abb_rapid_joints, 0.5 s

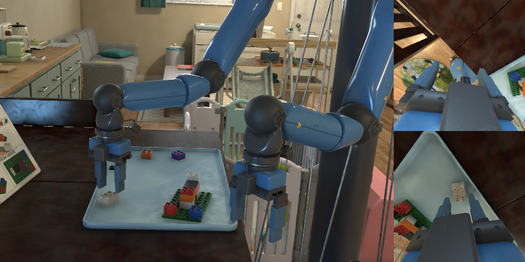R joints -1 31 61 0 -92 -23, 617 -205 52, 0 1 -100, 41 -91 -1, 45. L joints 0 17 91 0 -109 0, 536 217 100, 0 0 -100, 0 -100 0, 94. Torso joints 843. Base. Camera 1182 784 547, -62 -73 -29, -77 64 4
T_ROB_R: MoveAbsJ [-1.0,31.1,61.1,0.3,-92.4,-23.2], vmax, fine, tool0;
T_ROB_R: g_MoveTo 44.8;
T_ROB_L: MoveAbsJ [0.2,17.3,91.4,0.0,-108.7,-0.2], vmax, fine, tool0;
T_ROB_L: g_MoveTo 94.0;
Set_torso [843.0];
Set_base [0.0,0.0,0.0];

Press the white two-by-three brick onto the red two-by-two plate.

T_ROB_R: MoveAbsJ [-0.9,31.1,60.0,0.2,-91.0,-23.2], vmax, fine, tool0;
T_ROB_L: MoveAbsJ [0.2,17.4,91.3,0.0,-108.7,-0.2], vmax, fine, tool0;
Set_base [0.2,0.1,0.0];
